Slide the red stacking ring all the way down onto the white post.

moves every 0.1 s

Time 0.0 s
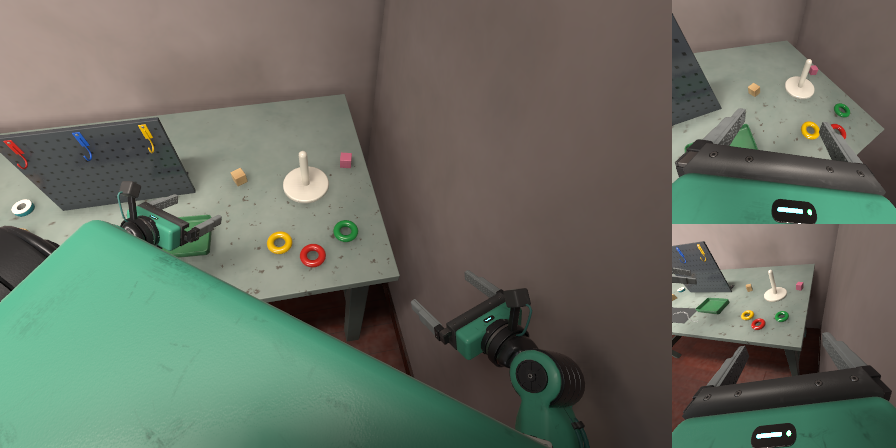C556 R553655313459547578588499547110e562650181 L427659364539551577589500455110e443650238

R500499499 L500499499500500500486
L508504498500503501500
L521513498499509502500
L533520498498514502500
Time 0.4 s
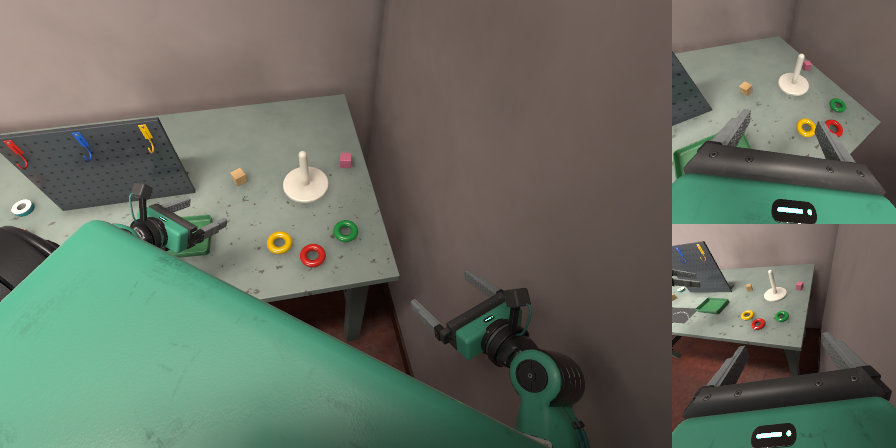C556 R553655313459547578588499547110e562650182 L433663364544553573585501447096e443650238

L540524498497516502500
L542526497497517503500
L543527496498518503500
L543526497498518503500
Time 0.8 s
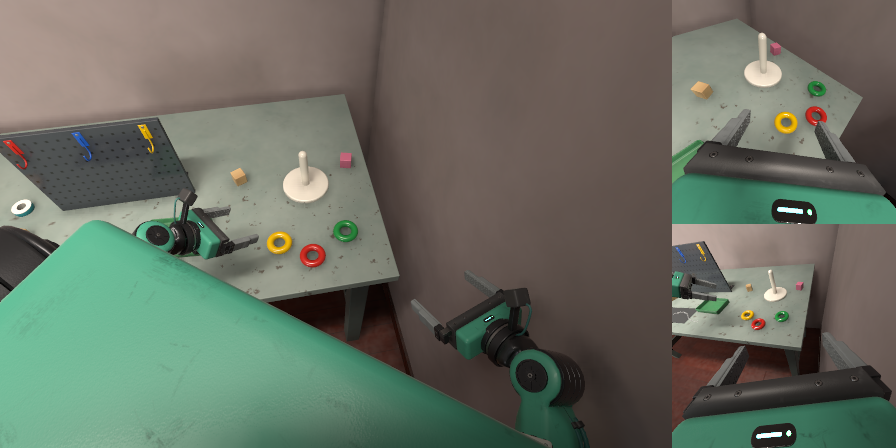C556 R553655313459547578588499547110e562650181 L451675363559557557569502427096e441650241

L543526497497518503500
L542526497497518503500
L542526496497518503500
L541525496497518503500
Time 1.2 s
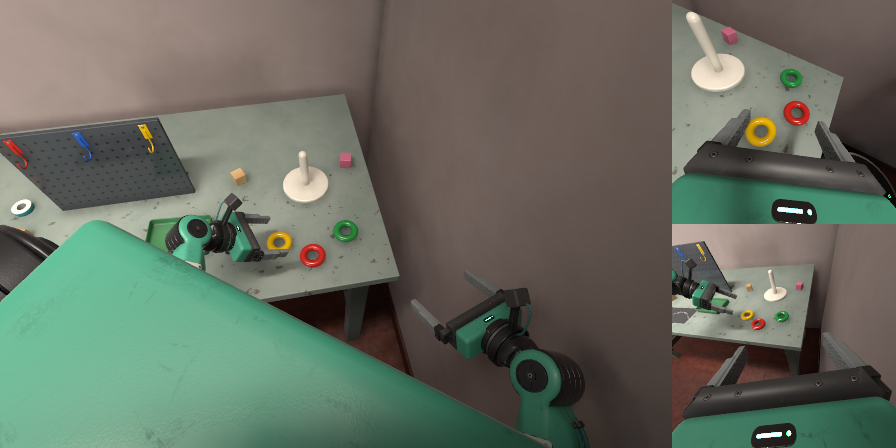C556 R553655313459547578588499547110e562650181 L470687363568563537547501412096e439651248

L538523497498517503500
L533520497498513502500
L527516497498509501500
L517510498499505501500
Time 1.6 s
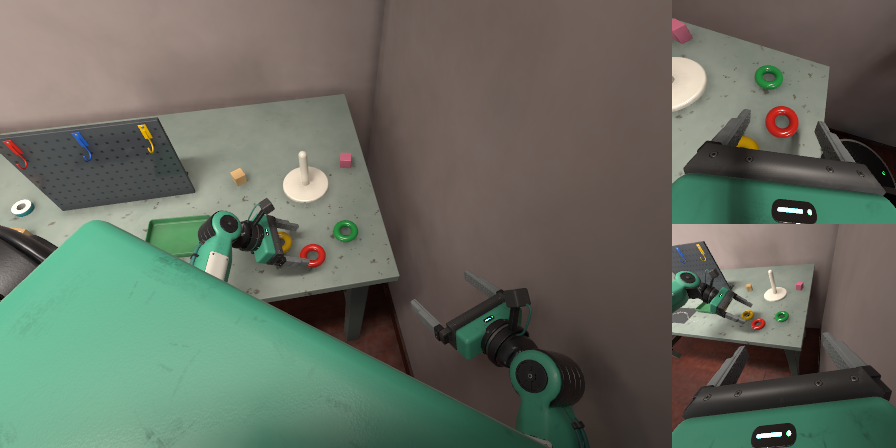C556 R553655313459547578588499547110e562650181 L483695362572565523531500405096e440652255

L507503499
L501499499
hold
hold
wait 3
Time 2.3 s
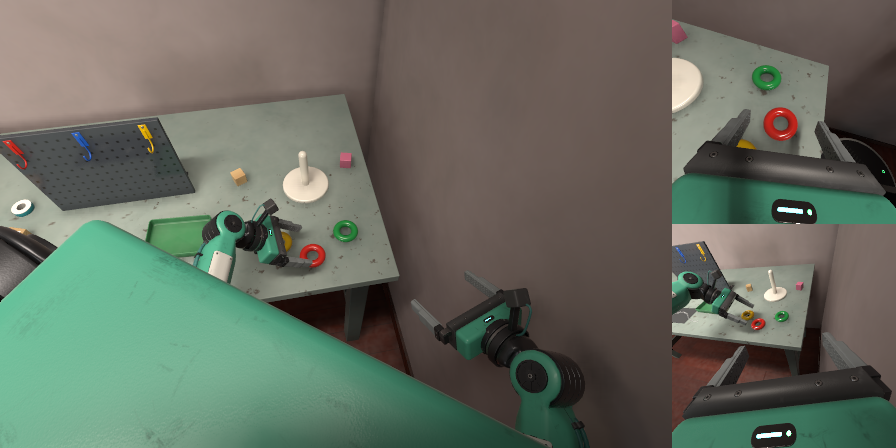C556 R553655313459547578588499547110e562650181 L484696362572566523530500405096e441652256

hold
L504508500
L508518501500501500500
L510524502
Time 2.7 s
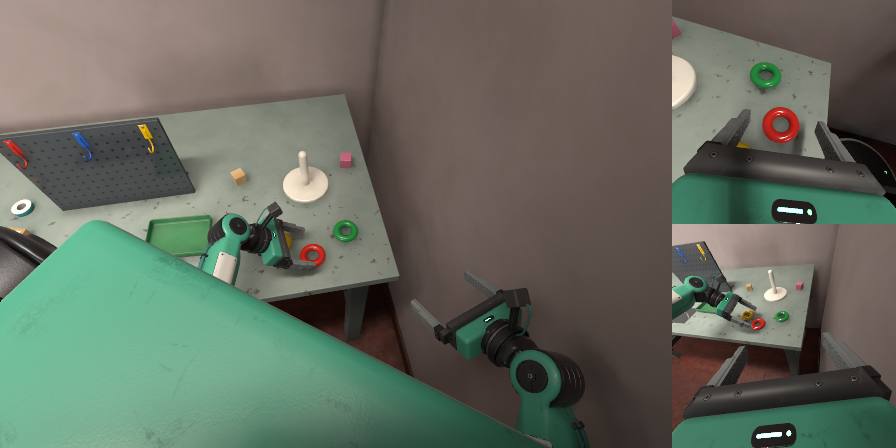C556 R553655313459547578588499547110e562650181 L486701363572566522530500404096e442652258

L510524502
L508520501
L506514500
L504509500
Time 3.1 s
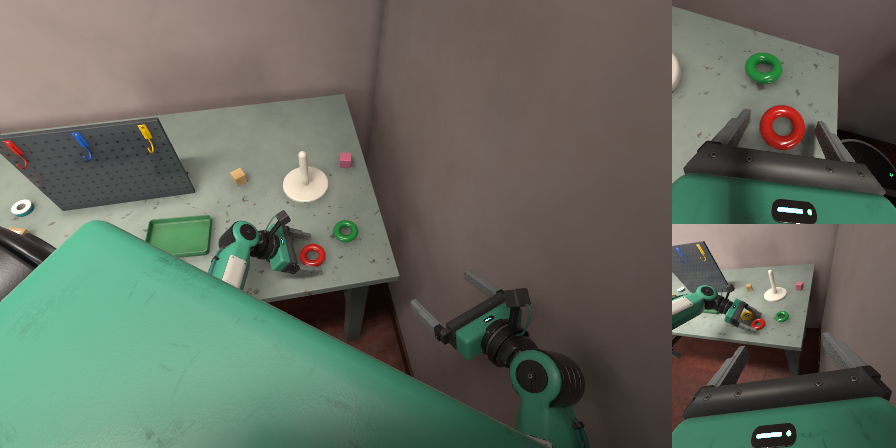C556 R553655313459547578588499547110e562650181 L489709363572566522529500404096e444652260

L503506500
hold
hold
L500499499500500500460
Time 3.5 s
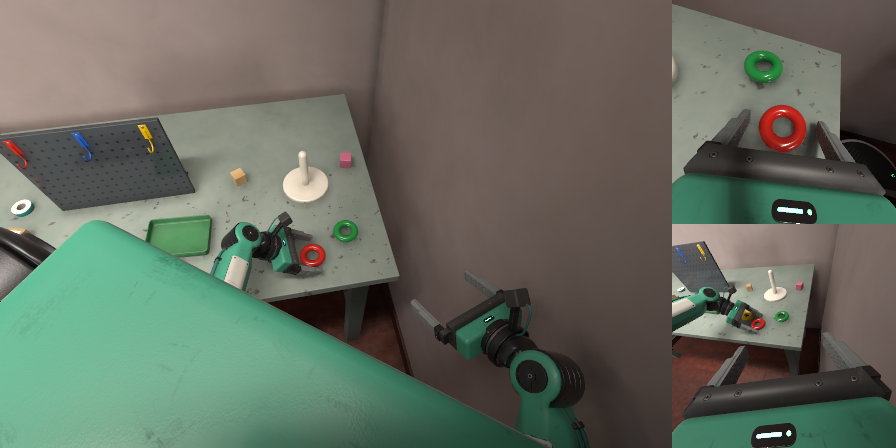C556 R553655313459547578588499547110e562650181 L490710364572566522529500404096e445652261

L500500499500500500460
L500500499500500500460
L500499499500500500460
L500499499500500500490
L500499499501500500490
L500499499501500500490
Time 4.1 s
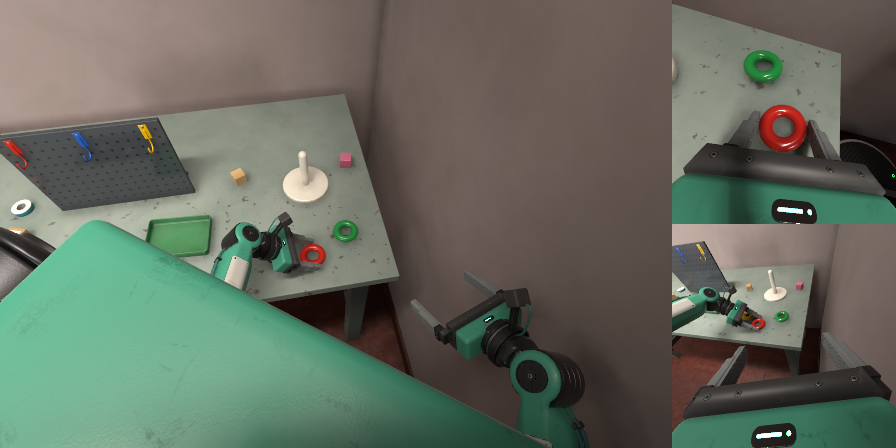C556 R553655313459547578588499547110e562650181 L490711364572566522529500404069e445652261

L500499499500500500500
hold
hold
hold
L499489502
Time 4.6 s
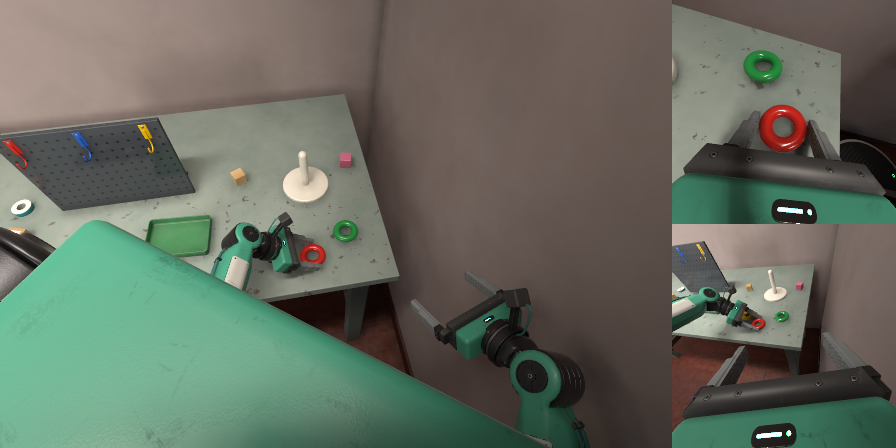C556 R553655313459547578588499547110e562650181 L490710364572566522529500404069e445652261

L499478506
L498469512500498500500
L498464518500495500500
L497461526500491500500
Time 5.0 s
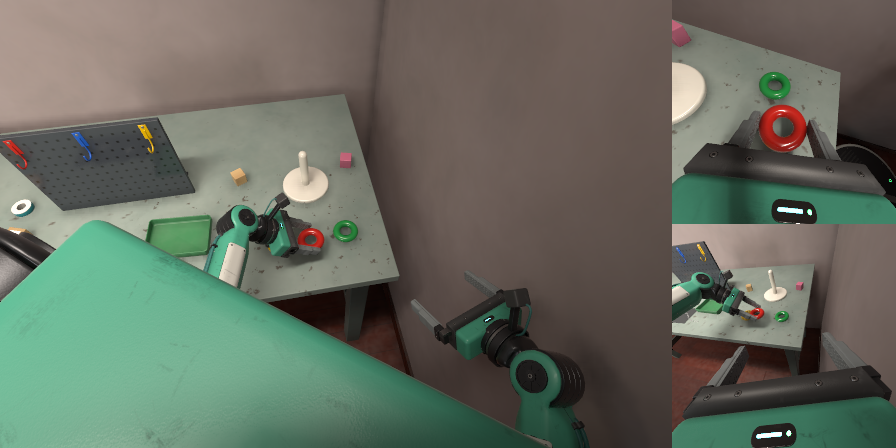C556 R553655313459547578588499547110e562650181 L489697370571566526535500406069e445652262

L496460531500489500500
L495461534500488500500
L494464537500487500500
L494468541501487500500
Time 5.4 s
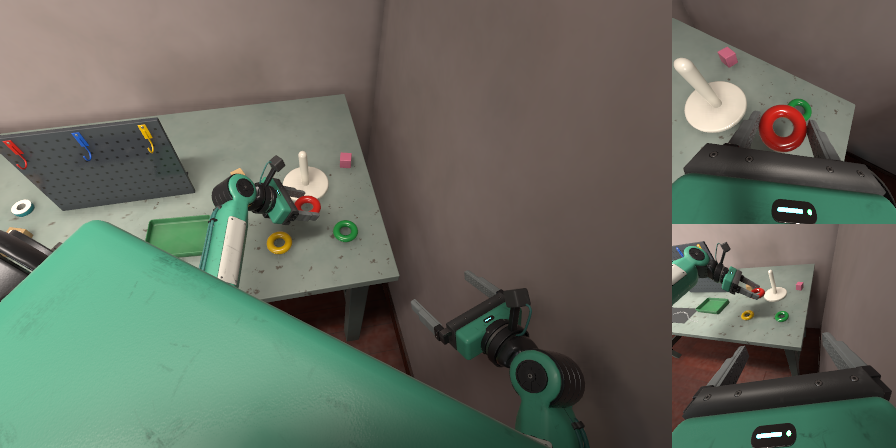C556 R553655313459547578588499547110e562650181 L486681386565566538551500414069e449652270

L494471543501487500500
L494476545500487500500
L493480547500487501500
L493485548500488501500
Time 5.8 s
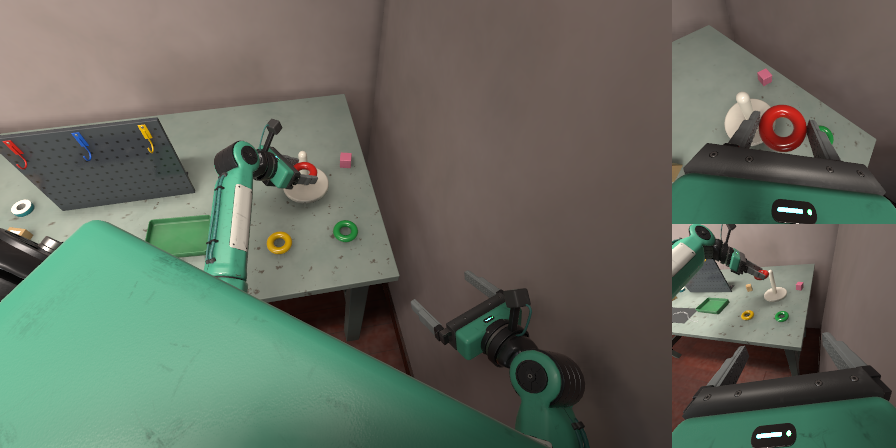C556 R553655313459547578588499547110e562650181 L483671406556566550566500425069e454650284

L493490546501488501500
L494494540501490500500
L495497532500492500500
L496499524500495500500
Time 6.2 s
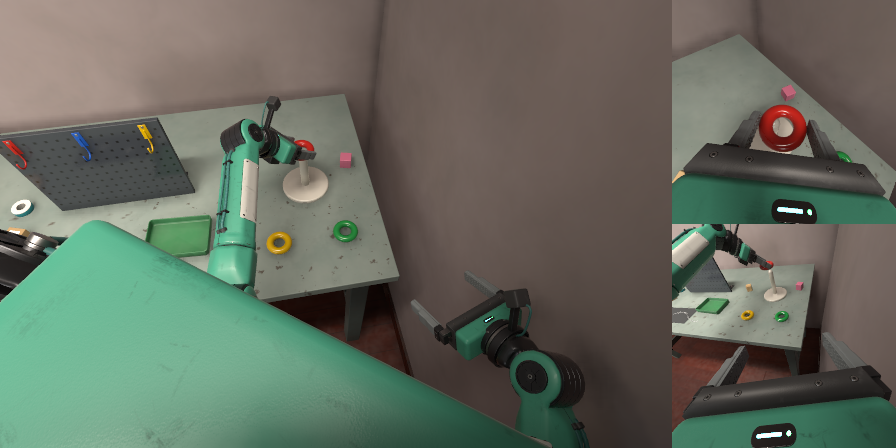C557 R553655313459547578588499547110e562650181 L481670422549566557576500435069e458645297

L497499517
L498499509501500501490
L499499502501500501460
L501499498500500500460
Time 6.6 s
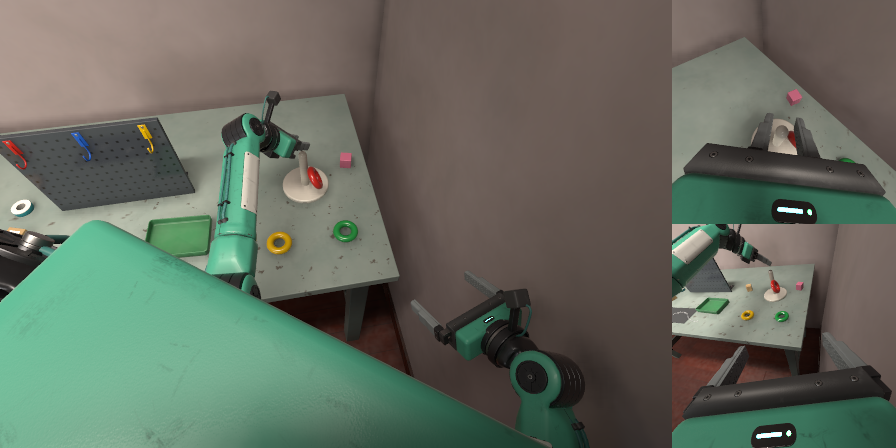C557 R553655313459547578588499547110e562650181 L480670426549566558576501435021e458643301

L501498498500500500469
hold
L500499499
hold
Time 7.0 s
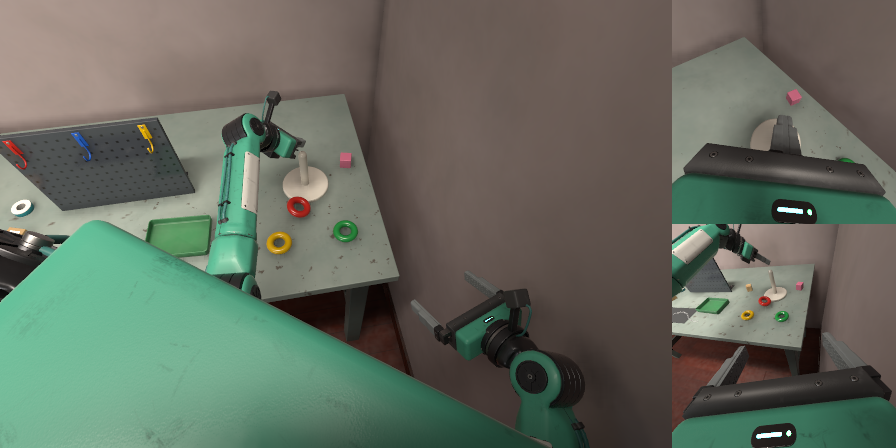C556 R553655313459547578588499547110e562650181 L480670426549566558576500435000e458643301

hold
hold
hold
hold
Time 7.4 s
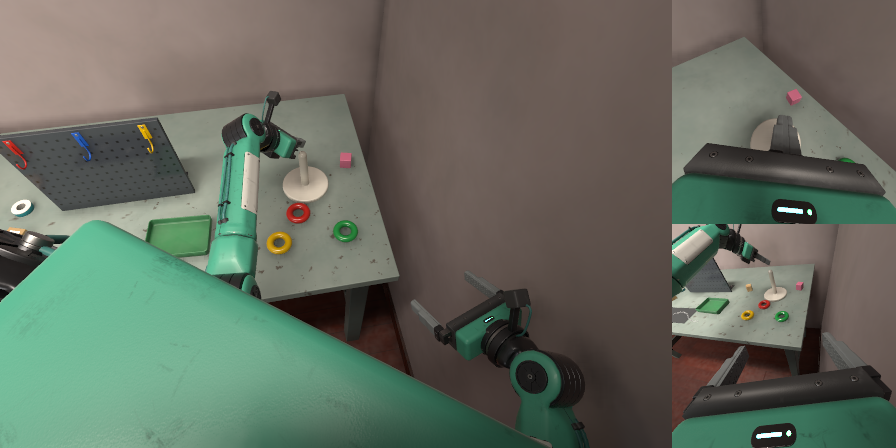C556 R553655313459547578588499547110e562650181 L480670426549566558576500435000e458643301

L497502484500499500540
L494507470499499500540
L491515461499498500540
L490521459499498501540
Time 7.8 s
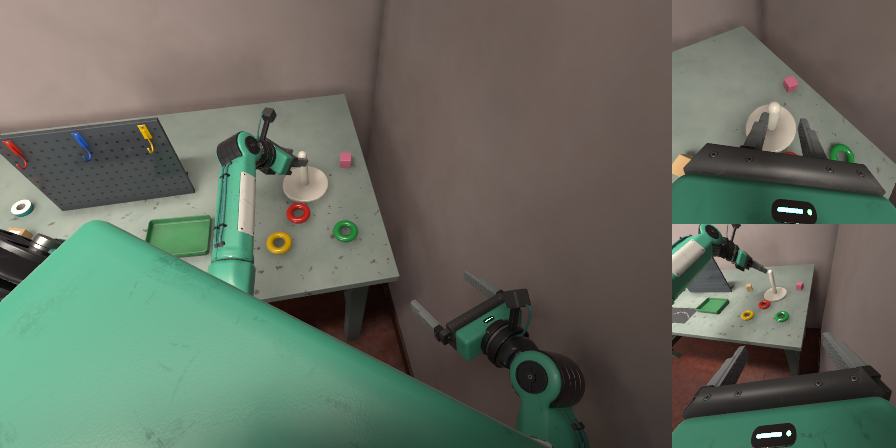C557 R553654313459547578588499547110e562650181 L478673416548566558577500437044e458647291

L491528460499498501540
L493532464499498500532
L493534469499498500500
L494532473500498501500e497504473
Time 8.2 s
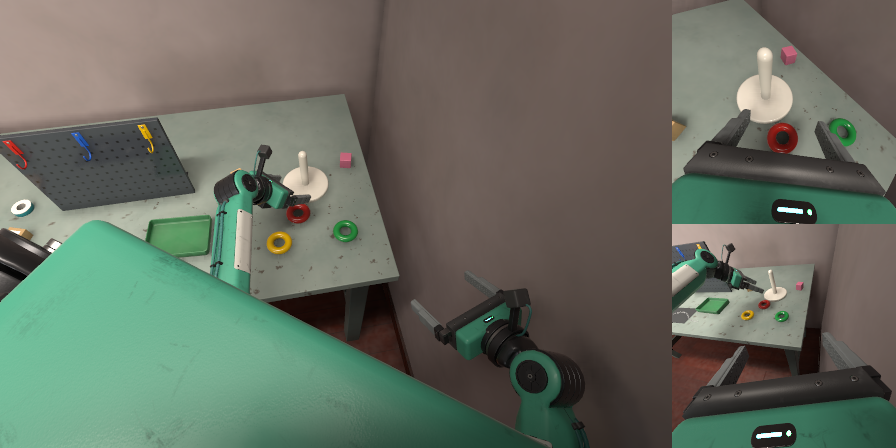C556 R553655313459547578588499547110e562650181 L474689400545568558579500439096e458651276

L495527478500498501500
L496521483
L498511491
hold
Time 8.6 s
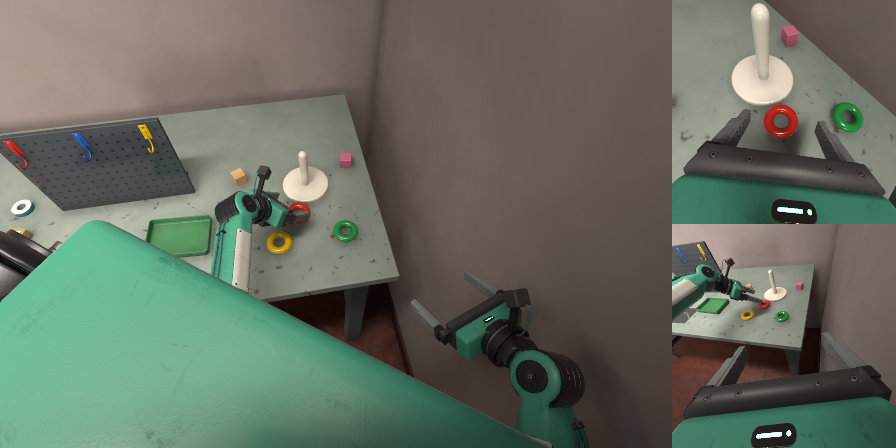C556 R553655313459547578588499547110e562650181 L473696394544568559580500440096e457652269

hold
hold
L499499499
L500500500
L502508502
